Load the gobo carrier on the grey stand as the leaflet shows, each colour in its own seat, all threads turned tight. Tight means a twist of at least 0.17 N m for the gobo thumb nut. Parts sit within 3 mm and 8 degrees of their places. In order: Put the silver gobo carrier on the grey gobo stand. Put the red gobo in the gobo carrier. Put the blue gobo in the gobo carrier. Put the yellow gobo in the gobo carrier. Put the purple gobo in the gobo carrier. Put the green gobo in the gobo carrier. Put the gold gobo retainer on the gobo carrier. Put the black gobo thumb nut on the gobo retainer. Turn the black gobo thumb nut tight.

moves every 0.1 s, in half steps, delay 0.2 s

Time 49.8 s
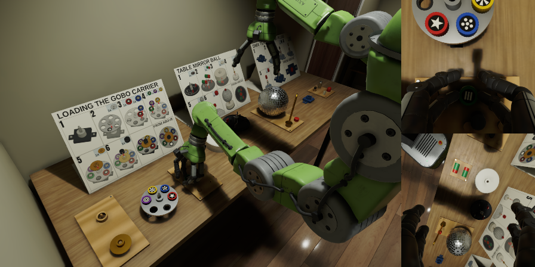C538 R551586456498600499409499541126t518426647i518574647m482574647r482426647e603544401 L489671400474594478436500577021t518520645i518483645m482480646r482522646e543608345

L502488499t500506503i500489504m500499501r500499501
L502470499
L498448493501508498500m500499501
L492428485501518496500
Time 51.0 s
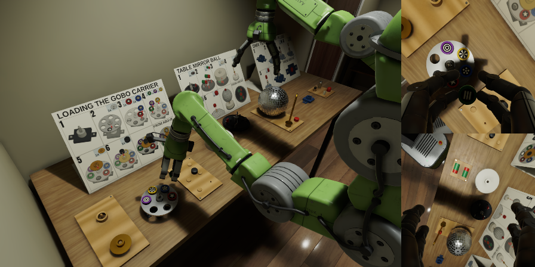C538 R551586456498600499409499541126t518426647i518574647m482574647r482426647e602544401 L476647384474597502506499600026t518521646i518479647m482477647r482521647e544604330

L462532442504566509500m500504499
L467544447503554511500r500497499
L476542458502536509500
L487532473501518504500m500504499r500497498
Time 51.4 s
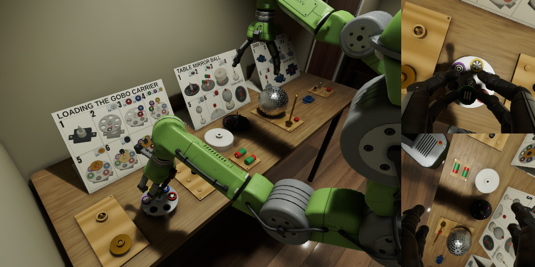C538 R551586456498600499409499541126t518426647i518574647m482574647r482426647e603544401 L466653372475595519556499583026t518521646i518479647m482478647r482521647e546606320

L495520488501508502500
L500512494m500505499
L501504496
hold
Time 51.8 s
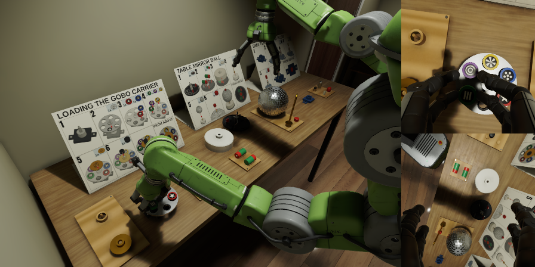C538 R551586456498600499409499541126t518426647i518574647m482574647r482426647e603544401 L463660368475594523567499574026t518521646i518479647m482478647r482521646e547609317

hold
L502506499500496500500
L502514499500494500500
L502514499r500496500
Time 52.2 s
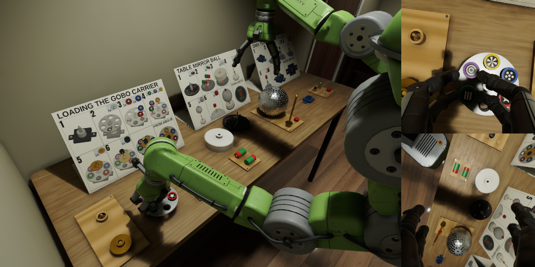C538 R551586456498600499409499541126t518426647i518574647m482574647r482426647e603544401 L463660367475594523567500575026t518521646i518479647m482479647r482522646e547609317

L502510499m500505499
L502504499
Lr500495499
hold
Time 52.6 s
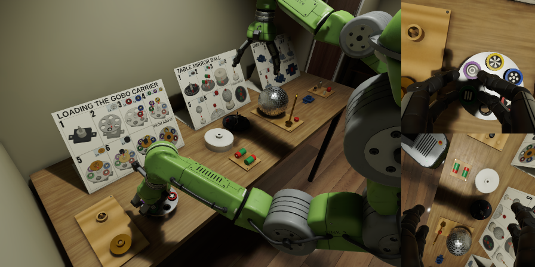C538 R551586456498600499409499541126t518426647i518574647m482574647r482426647e603544401 L463663367474594523565500576026t518521646i518479647m482479647r482522647e547610317

hold
Lt500506500i500494500m500498499r500501499
Lm500497499r500502499
Lm500496499r500503499
Lm500497500r500503500
Lm500497500
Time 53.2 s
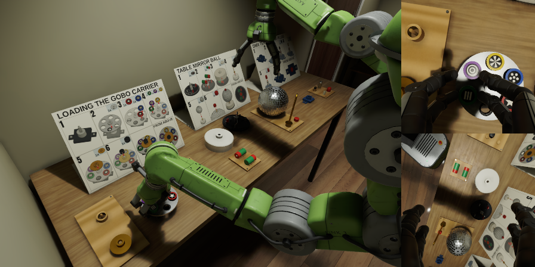C538 R551586456498600499409499541126t518426647i518574647m482574647r482426647e603544401 L463663367474594523565500576034t518525646i518475647m482477646r482523646e547611317

Lm500498501r500502501
hold
hold
L496486491499492502500t500506500i500494500m500494500r500507500
L489476480499484504500t500511500i500489500m500489500r500515500
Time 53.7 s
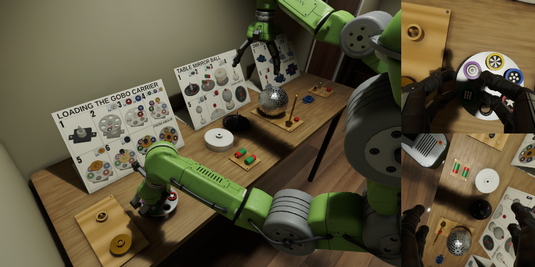C538 R551586456498600499409499541126t518426647i518574647m482574647r482426647e603544401 L463663367474594523565500576038t518527646i518473647m482473647r482526647e547611317

L477478462500472506500t500514500i500485500m500485500r500516500
L466488445502460509500r500511500
L457496432503452511500
L453502424504450514500t500502500
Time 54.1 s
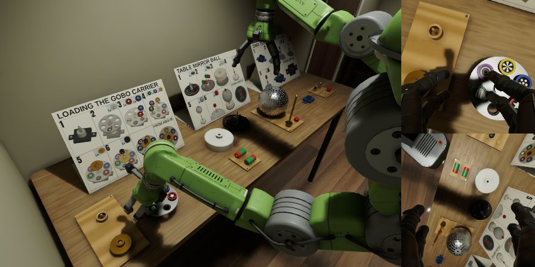C538 R551586456498600499409499541126t518426647i518574647m482574647r482426647e603544401 L458660361468593518552501586061t518539647i518462647m482462647r482540647e548610316

L455504429506454514500
L461506439504462514500
L473506455503476511500
L485504473502488507500
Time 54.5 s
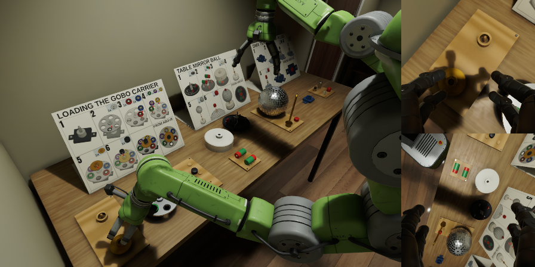C538 R551586456498600499409499541126t518426647i518574647m482574647r482426647e603544401 L448661346455589508519501598069t518542647i518458647m482458647r482542647e549613314

L494502486
L498500491499498502500
hold
hold
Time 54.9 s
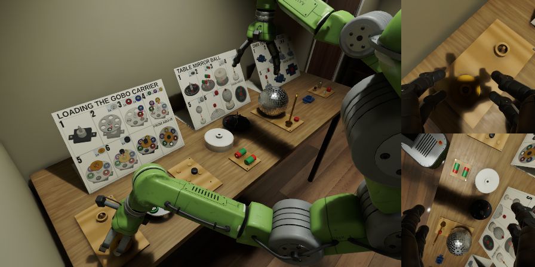C538 R551586456498600499409499541126t518426647i518574647m482574647r482426647e603544401 L444662340451587505510500599069t518542647i518458647m482458647r482542647e548614313

hold
L497520497
L491538495
L493536496500500500500
L499526498
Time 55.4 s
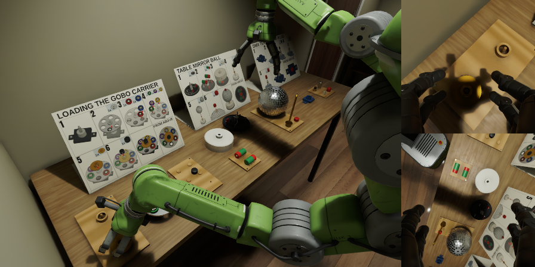C538 R551586456498600499409499541126t518426647i518574647m482574647r482426647e603544401 L444664340451587505510500599069t518542647i518458647m482458647r482542647e548614313

L502512499
hold
hold
hold
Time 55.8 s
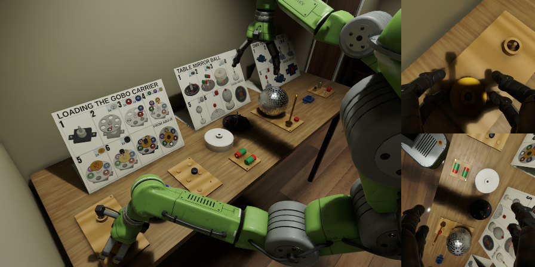C538 R551586456498600499409499541126t518426647i518574647m482574647r482426647e603544401 L442670339451587505510500599069t518542647i518458647m482458647r482542647e547616313

Lt500497500i500503500m500503500r500497500
Lt500491500i500508500m500508500r500492500
Lt500498500i500503500m500503500r500497500
Lt500493499i500510499m500510499r500490499
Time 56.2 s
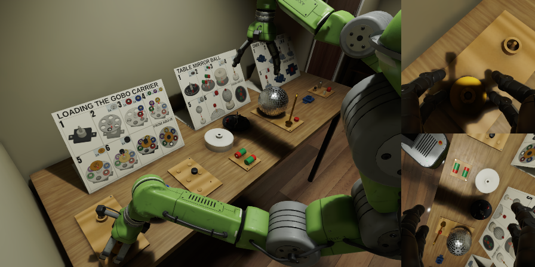C538 R551586456498600499409499541126t518426647i518574647m482574647r482426647e603544401 L443670339451587505510500599066t518541647i518459647m482459647r482541647e547616313

Lt500497500i500503500m500504500r500496500
Lt500495500i500505500m500501500r500500499
Lt500498500i500504499m500506499r500494499
Lt500493498i500512497m500515497r500485497
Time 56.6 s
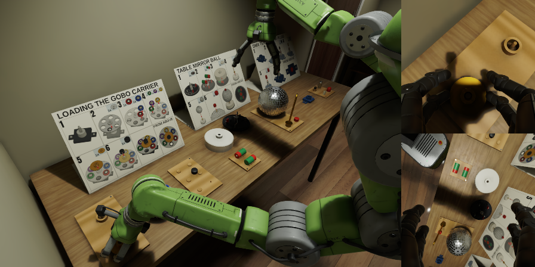C538 R551586456498600499409499541126t518426647i518574647m482574647r482426647e603544401 L442670339451587505510500599051t518534646i518466646m482464647r482537647e547616313

Lt500489497i500518495m500522495r500477495
hold
L502494499t500505502i500491503m500503501r500496501
L502480499m500504500
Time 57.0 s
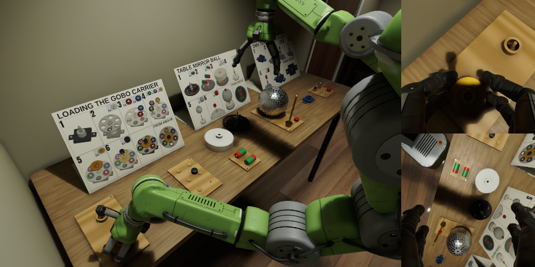C538 R551586456498600499409499541126t518426647i518574647m482574647r482426647e603544401 L442670339451587505510500599029t518525644i518480643m482465646r482535646e547616313

L505466504500498500500r500495500
L515452521500494500500m500506500
L530448542500488500500m500507499r500493499
L547454563501482498500m500508499r500492499
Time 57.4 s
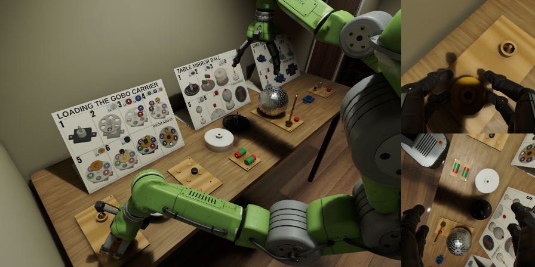C538 R551586456498600499409499541126t518426647i518574647m482574647r482426647e603544401 L443665340451587504509500600047t518531647i518469647m482464647r482536647e548615313

L558460581501476498500r500491499
L564472591500474500500m500509499
L564482591500476500500m500510499r500490498
L555490580500480500500r500490498
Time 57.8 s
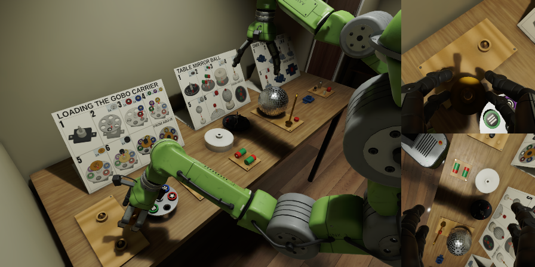C538 R551586456498600499409499541126t518426647i518574647m482574647r482426647e603544401 L453656355451587497494500600048t518532647i518468647m482464647r482536647e549613316

Re499502502 L544496564500484500500m500511498r500489498e492486529
L532500542m500512498r500488498
L520500524501496498500
L514502510m500513498r500487498
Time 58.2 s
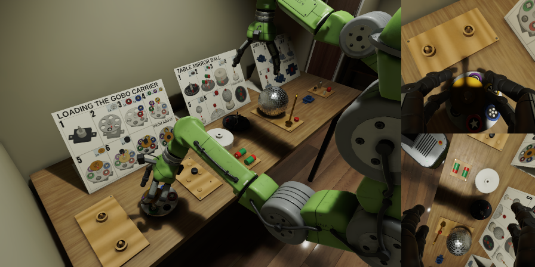C538 R551586456498600499409499541126t518426647i518574647m482574647r482426647e602544401 L464655371451587490480500598048t518532647i518468647m482464647r482535647e549611322

L507498506502500501500m500514497r500487497
L504500501r500486497
Lm500515497
Lm500515497r500485497
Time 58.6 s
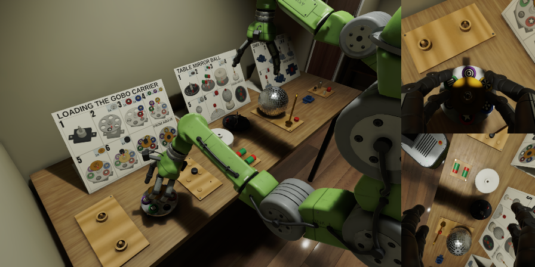C538 R551586456498600499409499541126t518426647i518574647m482574647r482426647e602544401 L466655374452587490479500598048t518532647i518468647m482465647r482535647e548610324

Lm500516497r500484497
hold
L504506499m500517497r500483497
L504514499m500517496r500483496
L504518499m500518496r500482496
L502516499
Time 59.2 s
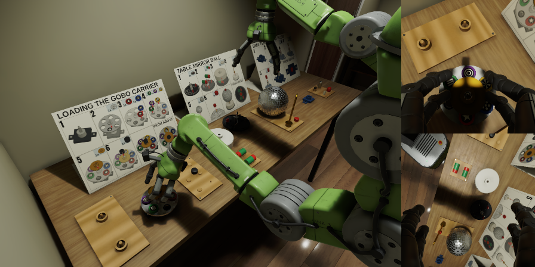C538 R551586456498600499409499541126t518426647i518574647m482574647r482426647e602544401 L466656374452587490479500598048t518532647i518468647m482465647r482535647e549611324

L502514499m500519496r500481496
L502510499
Lm500520496r500480496
Lr500480495
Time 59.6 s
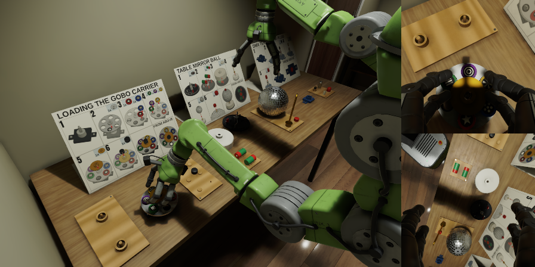C538 R551586456498600499409499541126t518426647i518574647m482574647r482426647e602544401 L466660374452587490479500598048t518532647i518468647m482465647r482535647e549612324

Lm500521495r500479495
hold
Lm500522495r500478495
Lt500504500i500497500m500519496r500481496
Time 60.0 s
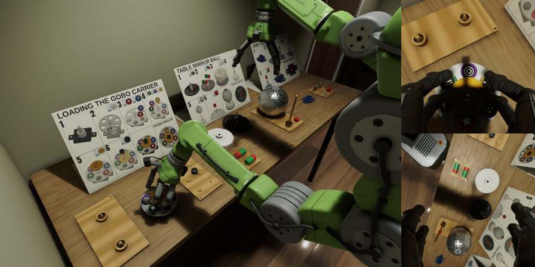C538 R551586456498600499409499541126t518426647i518574647m482574647r482426647e602544401 L466661374452587490479500598048t518532647i518468647m482465647r482535647e549612324

Lt500509500i500491500m500513497r500487497
Lm500512497r500488497
Lm500511497r500489497
Lm500510497r500490497
Lm500509498r500491498
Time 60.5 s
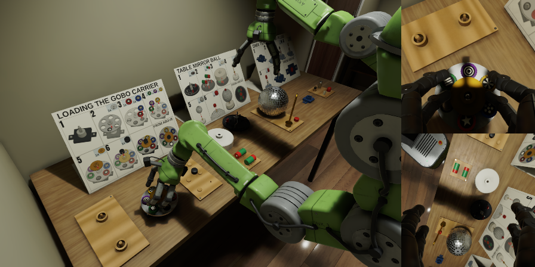C538 R551586456498600499409499541126t518426647i518574647m482574647r482426647e602544401 L466661374452587490479500598061t518539647i518462647m482465647r482535647e549612324

Lm500508498r500492498
Lm500507499r500493499
Lm500506499r500495499
Lm500505500
Lm500504500r500497500
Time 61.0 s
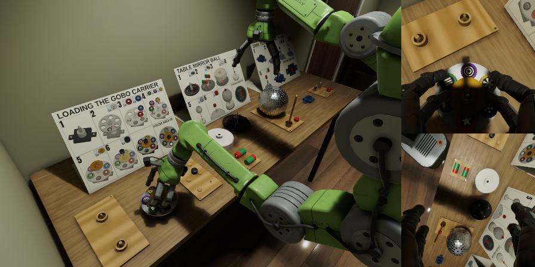C538 R551586456498600499409499541126t518426647i518574647m482574647r482426647e602544401 L466661374452587490479500598065t518541647i518459647m482464646r482535646e549612324

Lm500503500r500498500
Lm500503500
Lm500502500r500499500
Lm500501500r500500501
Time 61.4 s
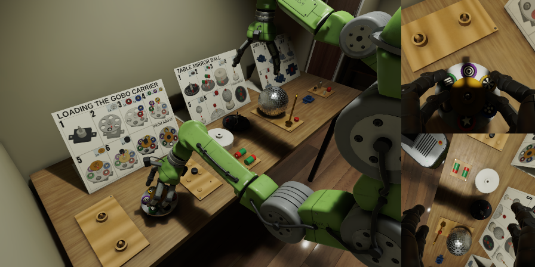C538 R551586456498600499409499541126t518426647i518574647m482574647r482426647e602544401 L466661374452587490479500598065t518541647i518459647m482463646r482536646e549612324

Lm500501500r500501500
Lm500499500r500502500
Lm500497500r500504500
Lm500496500
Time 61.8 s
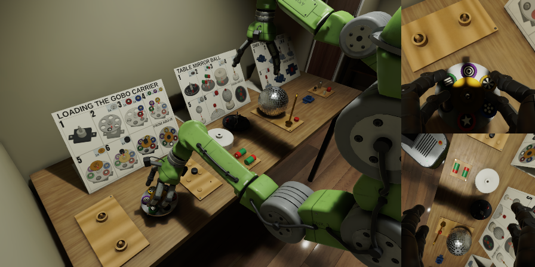C538 R551586456498600499409499541126t518426647i518574647m482574647r482426647e602544401 L466661374452587490479500598065t518541647i518459647m482464646r482536647e549612324

Lm500496500r500503500
hold
hold
L506488502504492499500t500494500i500506500m500506500r500494500
L509480507511480499500t500489500i500511500m500512500r500488500
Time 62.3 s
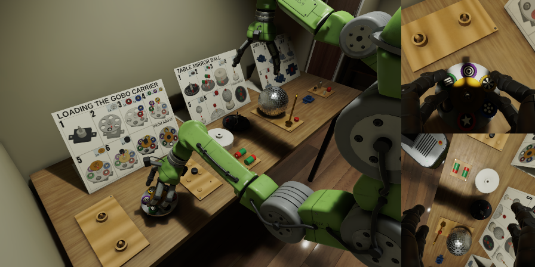C538 R551586456498600499409499541126t518426647i518574647m482574647r482426647e602544401 L466661374452587490479500598065t518541647i518459647m482460646r482540646e549612324

L514482516521462498500t500488500i500512500m500512500r500488500
L518490524530444496500t500499500i500502500m500501500r500498500
L521494529537428494500t500494499i500509498m500508499r500492499
L524496532540420492500t500497500i500503500m500502500r500498500
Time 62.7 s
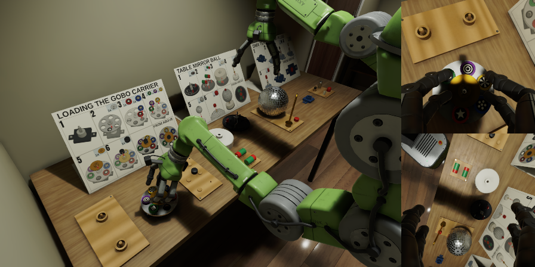C538 R551586456498600499409499541126t518426647i518574647m482574647r482426647e602544401 L468658376454588490464492593047t518531647i518468647m482468646r482532647e548611325

L524498532538418492500t500495500i500505500m500504500r500495500
L526500532536416491500t500496499i500506499m500506499r500494499
L526500532534414491500t500489497i500516495m500516496r500484496
L526500534530414490500t500498500i500502500m500501500r500498500
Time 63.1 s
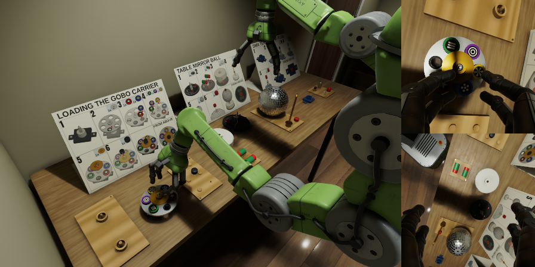C538 R551586456498600499409499541126t518426647i518574647m482574647r482426647e602544401 L472658383464593492419473552038t518527647i518473647m482472646r482527646e545611330

L526502534527414491500t500503501i500495501r500504501
L526502534526414491500i500491503
L528502535524414490500m500496501r500505501
L528504535522414489500
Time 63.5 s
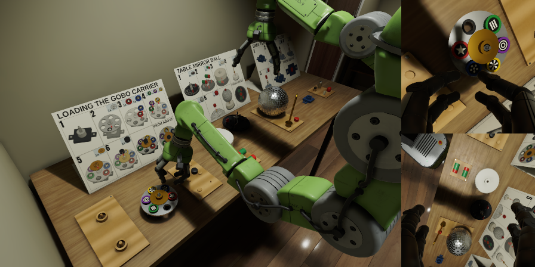C538 R551586456498600499409499541126t518426647i518574647m482574647r482426647e602544401 L478659391475597494405474485028t518523646i518479645m482478645r482521645e541612335

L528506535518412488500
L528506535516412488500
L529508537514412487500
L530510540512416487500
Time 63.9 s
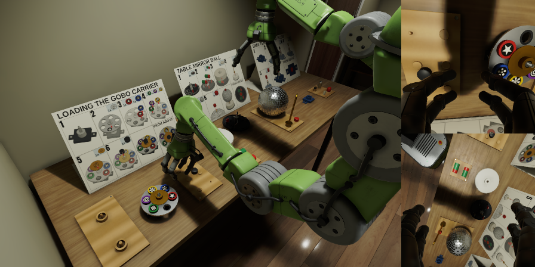C538 R551586456498600499409499541126t518426647i518574647m482574647r482426647e602544401 L484660399486599496434488426036t518526646i518474647m482474646r482526646e539612340

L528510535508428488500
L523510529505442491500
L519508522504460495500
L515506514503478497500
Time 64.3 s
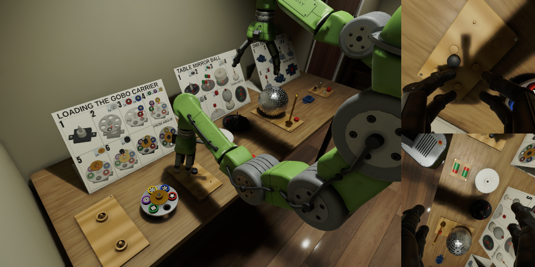C538 R551586456498600499409499541126t518426647i518574647m482574647r482426647e603544401 L490663408497600499489498401036t518526646i518474647m482474646r482526646e536611346

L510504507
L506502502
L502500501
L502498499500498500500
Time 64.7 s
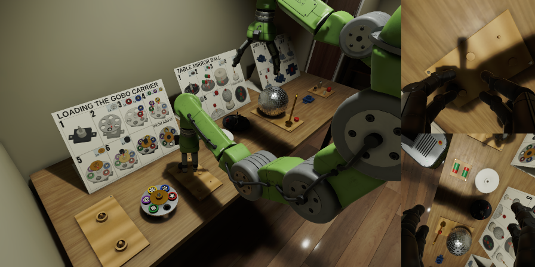C538 R551586456498600499409499541126t518426647i518574647m482574647r482426647e603544401 L493665412500600500509500400036t518526646i518474647m482474646r482526646e536611348

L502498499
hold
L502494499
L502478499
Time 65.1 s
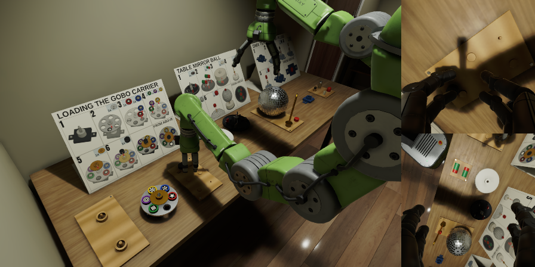C538 R551586456498600499409499541126t518426647i518574647m482574647r482426647e603544401 L493665412500600500510500401036t518526646i518474647m482474646r482526646e536611348

L499460498501500496500
L490446497502500486500
L480442497503502476500
L466448495503502461500
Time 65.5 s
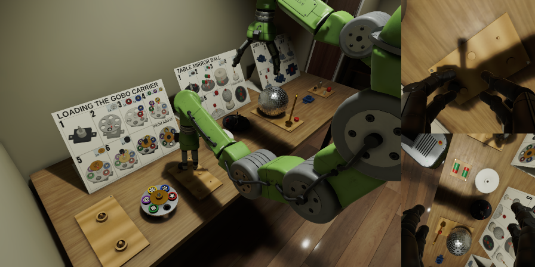C538 R551586456498600499409499541126t518426647i518574647m482574647r482426647e603544401 L492661412501600500510500401036t518526646i518474647m482474646r482526646e535610348

L456458494503500451500
L454470495504500449500
L456480494504500455500
L468486495505498468500
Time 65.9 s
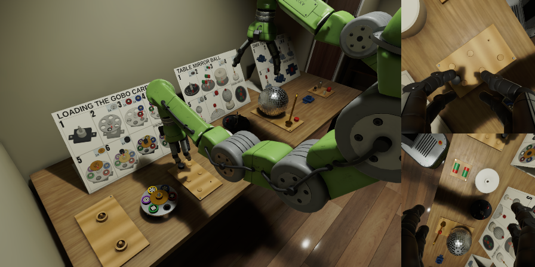C538 R551586456498600499409499541126t518426647i518574647m482574647r482426647e603544401 L486650411528596502509500400036t518526646i518474647m482474646r482526646e521598353

L481488495503498480500
L491492493503500490500
L497494495
L499496496500500500500
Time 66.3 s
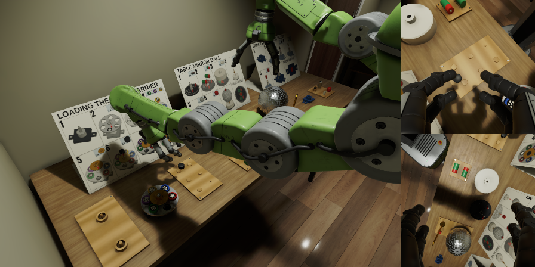C538 R551586456498600499409499541126t518426647i518574647m482574647r482426647e603544401 L478648411553585505510499400036t518526646i518474647m482474646r482526646e504581358

hold
hold
hold
hold
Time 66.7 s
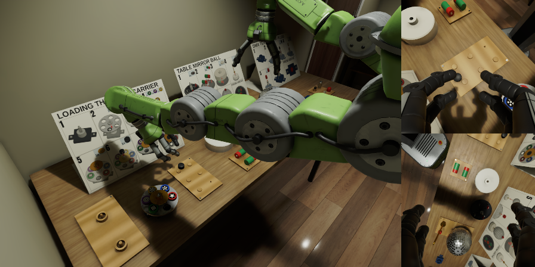C538 R551586456498600499409499541126t518426647i518574647m482574647r482426647e603544401 L477647411555584505509500400036t518526646i518474647m482474646r482526646e501575360

hold
L509498498495490509500
L510502501486478519500
L514510502479464530500
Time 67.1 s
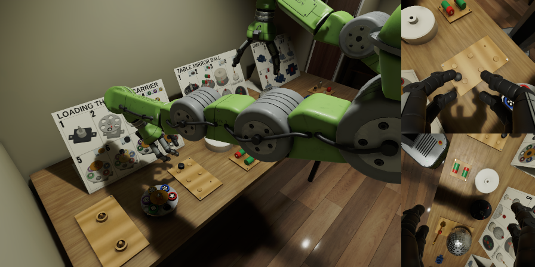C538 R551586456498600499409499541126t518426647i518574647m482574647r482426647e603544401 L477647411554584505510499401036t518526646i518474647m482474646r482526646e501575359

L514512508477454537500
L516524511477444544500
L513534512481442547500
L511546511487448540500
